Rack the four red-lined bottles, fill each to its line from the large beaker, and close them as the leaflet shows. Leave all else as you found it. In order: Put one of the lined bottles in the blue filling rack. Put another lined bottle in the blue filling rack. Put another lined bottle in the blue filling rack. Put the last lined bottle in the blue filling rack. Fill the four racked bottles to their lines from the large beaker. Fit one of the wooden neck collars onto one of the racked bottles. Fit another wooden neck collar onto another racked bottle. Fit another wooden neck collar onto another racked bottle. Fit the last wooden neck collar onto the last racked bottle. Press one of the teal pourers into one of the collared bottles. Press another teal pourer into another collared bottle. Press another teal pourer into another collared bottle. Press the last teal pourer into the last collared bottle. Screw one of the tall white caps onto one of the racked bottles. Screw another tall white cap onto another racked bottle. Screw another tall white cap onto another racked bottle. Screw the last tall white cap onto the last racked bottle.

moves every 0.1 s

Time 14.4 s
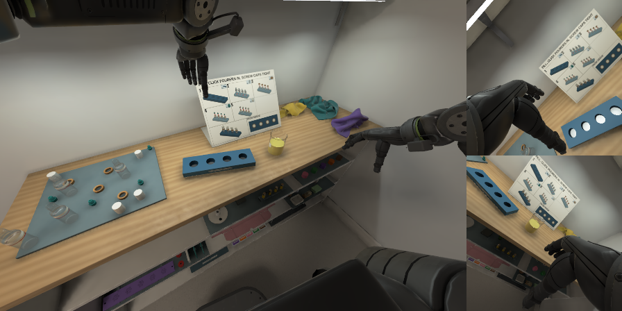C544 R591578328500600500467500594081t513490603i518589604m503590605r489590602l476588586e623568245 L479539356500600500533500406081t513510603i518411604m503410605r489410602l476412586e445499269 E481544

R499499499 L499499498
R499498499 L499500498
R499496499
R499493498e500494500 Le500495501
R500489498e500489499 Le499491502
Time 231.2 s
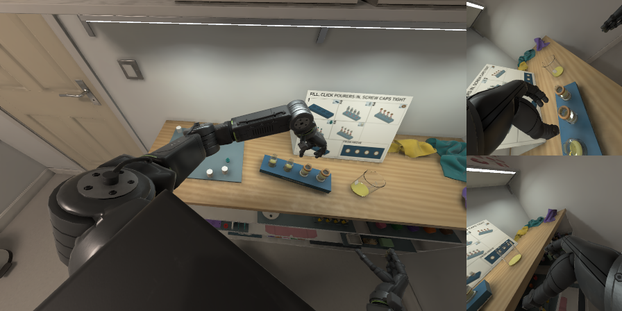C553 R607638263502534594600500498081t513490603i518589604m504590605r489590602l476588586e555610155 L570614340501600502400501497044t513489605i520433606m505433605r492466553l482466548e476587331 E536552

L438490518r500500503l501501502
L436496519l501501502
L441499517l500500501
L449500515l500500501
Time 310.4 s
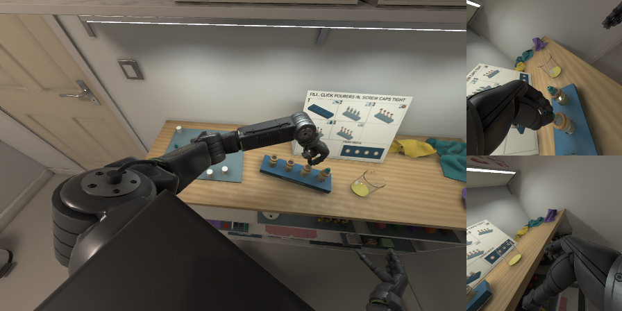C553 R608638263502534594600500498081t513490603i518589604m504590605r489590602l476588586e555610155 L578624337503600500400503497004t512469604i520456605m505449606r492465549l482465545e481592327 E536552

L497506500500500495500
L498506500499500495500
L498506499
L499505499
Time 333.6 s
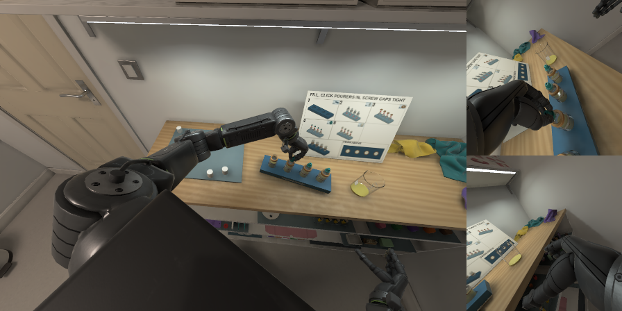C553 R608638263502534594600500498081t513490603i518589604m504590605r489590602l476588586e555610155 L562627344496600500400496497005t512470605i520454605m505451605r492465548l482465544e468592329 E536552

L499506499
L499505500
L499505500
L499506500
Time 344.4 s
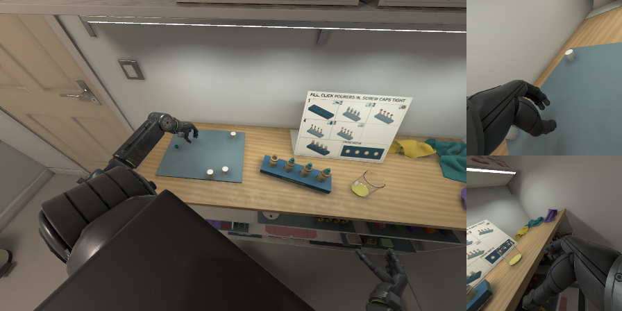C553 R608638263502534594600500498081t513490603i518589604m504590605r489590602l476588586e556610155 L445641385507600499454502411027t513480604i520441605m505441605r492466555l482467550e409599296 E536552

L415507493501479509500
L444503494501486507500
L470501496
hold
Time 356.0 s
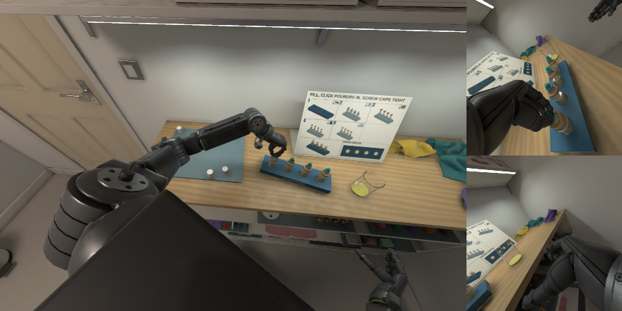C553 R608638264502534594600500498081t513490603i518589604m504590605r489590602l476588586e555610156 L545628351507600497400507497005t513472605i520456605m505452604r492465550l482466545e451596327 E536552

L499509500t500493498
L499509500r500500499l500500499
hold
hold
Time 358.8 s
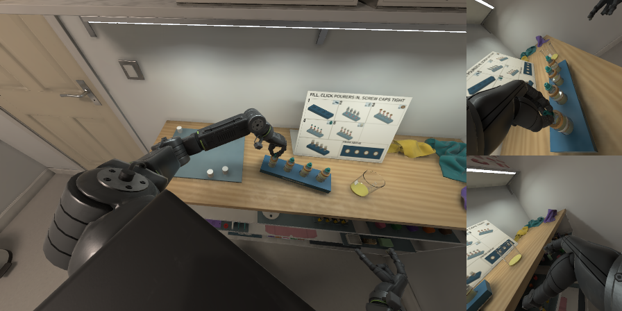C552 R608638264502534594600500498081t513490603i520589604m506590605r492534556l482533552e555610156 L546629351507600497400507497005t513472604i520456605m505452604r492465549l481466544e451597327 E536552

Rl501500498
hold
hold
hold
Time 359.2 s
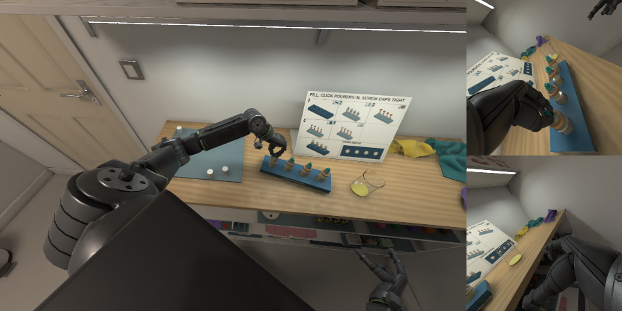C552 R608638264502534594600500498081t513490603i520589604m506590605r492534556l482533550e555610156 L546629351507600497400507497005t513472604i520456605m505452604r492465549l481466544e451597327 E536552

hold
hold
hold
hold
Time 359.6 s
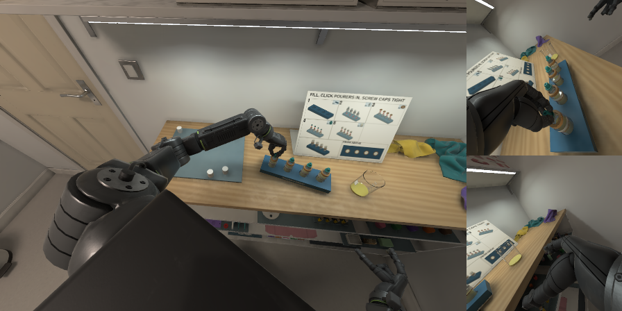C552 R608638264502534594600500498081t513490603i520589604m506590605r492534556l482533550e555610156 L546629351507600497400507497005t513472604i520456605m505452604r492465549l481466544e451597327 E536552

hold
hold
hold
hold
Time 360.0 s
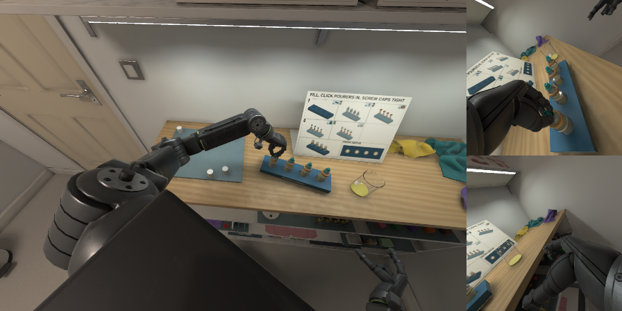C552 R608638264502534594600500498081t513490603i520589604m506590605r492534556l482533550e555610156 L546629351507600497400507497005t513472604i520456605m505452604r492465549l481466544e451597327 E536552

hold
hold
hold
hold
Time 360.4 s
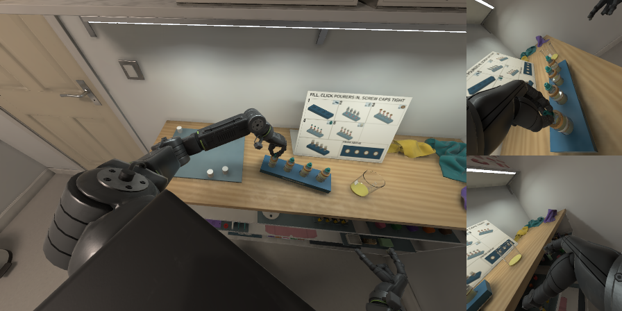C552 R608638264502534594600500498081t513490603i520589604m506590605r492534556l482533550e555610156 L546629351507600497400507497005t513472604i520456605m505452604r492465549l481466544e451597327 E536552

hold
hold
hold
hold
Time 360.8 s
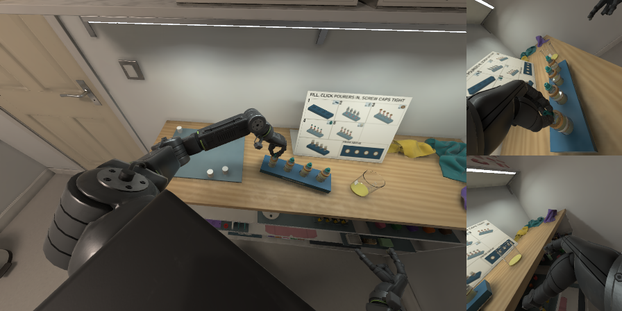C552 R608638264502534594600500498081t513490603i520589604m506590605r492534556l482533550e555610156 L546629351507600497400507497005t513472604i520456605m505452604r492465549l481466544e451597327 E536552

Rt500510502i500493501m500496500 Lt500495499m500502500
Rt500515502i500488501m500491500 L499507499t500499500i500501500m500501500
Rt500516501i500486500m500488500 L499506500t500501500i500499500m500499500
R499500502t500511500i500488500m500488500 L499503500t500502500i500498500m500498500
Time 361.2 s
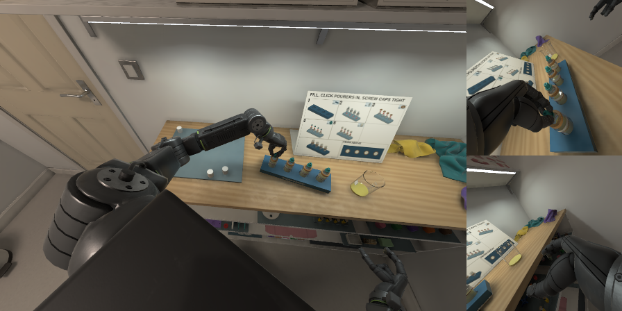C552 R608638264502534594600500498059t513505605i520575605m506579605r492534556l482533550e555610156 L546629351507600497400507497006t513472604i520455605m505452603r492465549l481466544e451597327 E536552

R497499509499501500500t500504500i500495500m500489500 L499495500t500503500i500497500m500497500
R493499519499503500500t500503500i500496500m500495500 L497487502499498501500t500504500i500496500m500497501
R489497532498504500500i500499500m499500500 L488482513500492501500t500508500i501489500m500492501r500500502l500500501
R485497542497506500500t500508500i500497500m500499500r500500499 L476481525500486501500t500512500i500484500m500487501r500501504l500500502
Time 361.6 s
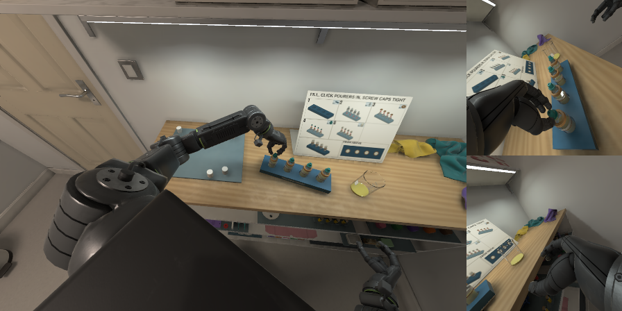C553 R606638268504535594600500496050t513509605i520570605m505572605r492534556l482533550e555613159 L544626352506600497400506495015t513476604i520450605m505448604r492465549l481466544e450596327 E536552

R481495552497507501500t500501500i500499500m500497500r499500500e500528548 L463488538500480502500t500512500i500484500m500487501l500500503
R478495558496508501500t500505500i500496500m500496500r500500499e495530559 L455495546500476502500t500507500r500501504
R477494563496508501500t500497500i500501500m500498500r500500501e490529567 L451501551500474502500l501502503
R477495564496508501500e487526571 L450504553500473502500r500500502l501501503
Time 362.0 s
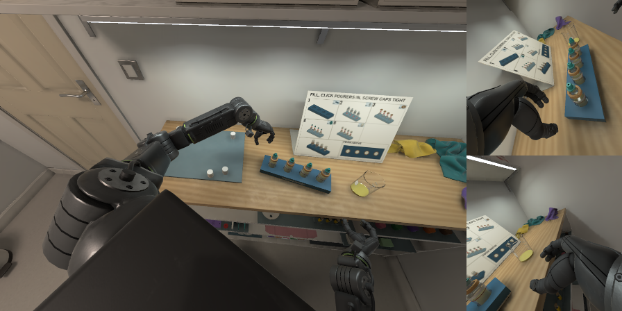C553 R600637287512538591599501486044t513512605i520568605m505569605r492534555l482533550e554622174 L531624366505600498405504469039t512487604i520435605m505435605r492466554l482467548e442592327 E536552

R477494565496508501500e496520573 L450506554500473502500l500500501
R477494565496509501500e508513573 L450506554500473503500r500500501l500500501
R478495565496509500500e517506574 L450507553500473503500
R481497564496509500500e511501575 L451508552500473503500
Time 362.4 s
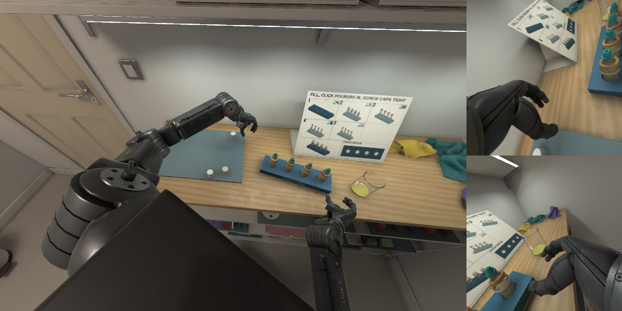C553 R594636307521542588597501477047t513510605i520570605m505569605r492534556l482533550e554627196 L516626383503600498418502443040t512487604i520434605m505435605r492466555l482467550e436590327 E536552

R488502561496507500500e503497572 L452514551501473503500
R494507557496506501500e497493567 L456521547501474503500
R500511548e498491555 L465529536501476503500
R505514539e501491544 L475534525501480503500
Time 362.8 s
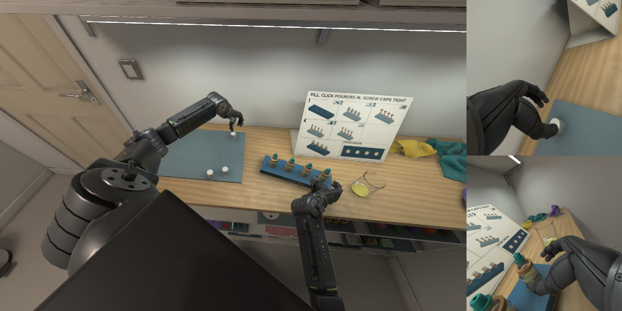C553 R593638324527545585595500470047t513510605i520570605m505569605r492534556l482533550e555626217 L503633397501600498436499423040t512487604i520434605m505435605r492466555l482467550e435589326 E536552

R507513527 L486533513501485502500
R506510518 L494528505501490501500
R504506509 L498518501
R502503504500500500500
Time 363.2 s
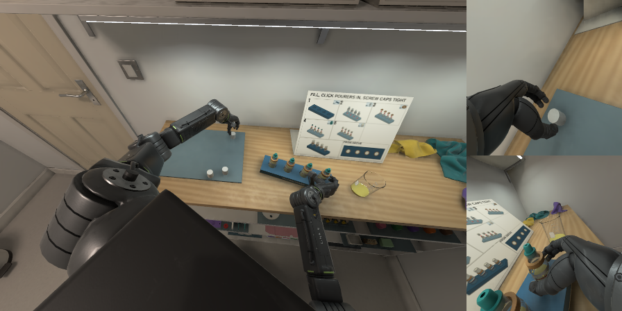C553 R594641330526546585595500470047t513510605i520570605m505569605r492534556l482533550e555624225 L500641400500600499444499417040t512487604i520434605m505435605r492466555l482467550e437592325 E536552

hold
hold
hold
hold
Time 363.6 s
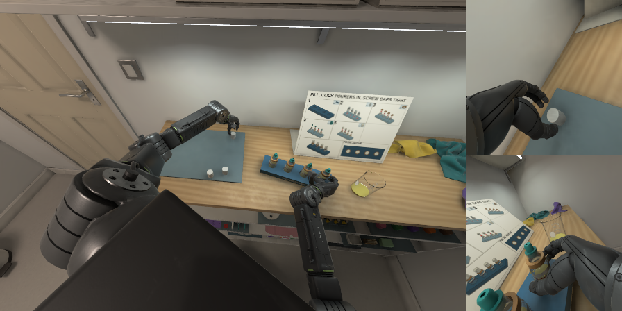C553 R594642331527546585595500470047t513510605i520570605m505569605r492534556l482533550e555624226 L500642400500600499445499417040t512487604i520434605m505435605r492466555l482467550e437592325 E536552

hold
L500499498
hold
L500499497
